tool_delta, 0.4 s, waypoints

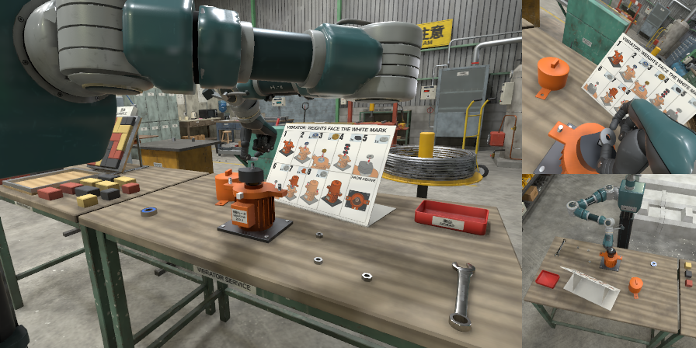R -28 145 773, -12 99 8, 54 0 84, 13, tips 17 27 106, 17 67 108, 7 44 65, -10 42 57, -22 41 52. Base. Camera 1190, -1 23 97, 100 4 0

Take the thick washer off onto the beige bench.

R515494493500500500487t501504498i501496498m500500500r500500500l501499500 B500500500
